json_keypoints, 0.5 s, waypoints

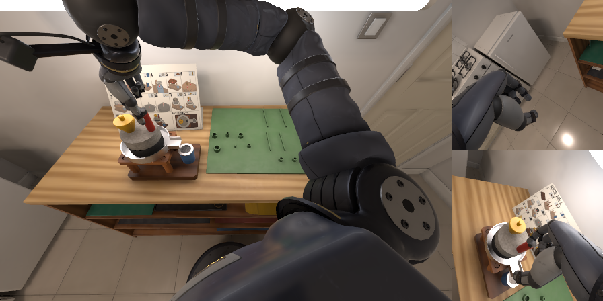R 488 -22 324, 0 0 -100, 98 19 0, 39, tips 15 10 124, 15 84 126, 6 43 74, -10 40 66, -21 39 59. L 301 501 199, 0 -1 -100, -88 -48 0, 10, tips 15 -29 124, 15 -64 126, 7 -44 74, -10 -40 66, -21 -40 60. Base. Head -34 52. Camera 113 -42 553, 52 -35 -78, -56 -83 0
{"right": {"points": [488.4, -22.8, 443.6, 459.6, -27.7, 323.6, 517.3, -16.9, 323.7], "thumb": [15.3, 9.9, 124.3], "index": [15.0, 84.0, 125.6], "middle": [5.9, 43.2, 74.4], "ring": [-9.8, 39.9, 66.0], "little": [-21.4, 39.2, 59.3]}, "left": {"points": [300.5, 501.5, 319.2, 287.6, 493.5, 199.2, 313.9, 507.7, 199.1], "thumb": [14.7, -29.3, 124.2], "index": [15.1, -64.4, 125.8], "middle": [6.7, -43.9, 73.6], "ring": [-9.9, -40.2, 66.3], "little": [-21.2, -39.5, 59.6]}, "base": [0.0, 0.0, 0.000], "head": [-0.589, 0.900]}

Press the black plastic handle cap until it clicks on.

{"right": {"points": [407.0, 12.4, 467.8, 377.8, 9.2, 347.7, 436.2, 20.2, 347.9], "thumb": [15.4, 9.3, 124.3], "index": [15.0, 84.1, 125.6], "middle": [5.9, 43.2, 74.5], "ring": [-9.8, 39.8, 66.0], "little": [-20.9, 39.1, 59.4]}, "left": {"points": [300.3, 501.3, 318.7, 287.7, 493.4, 198.8, 313.5, 507.4, 198.7], "thumb": [14.6, -29.1, 124.2], "index": [15.7, -64.0, 125.8], "middle": [6.6, -43.9, 73.8], "ring": [-9.9, -40.2, 66.4], "little": [-20.9, -39.6, 58.9]}}
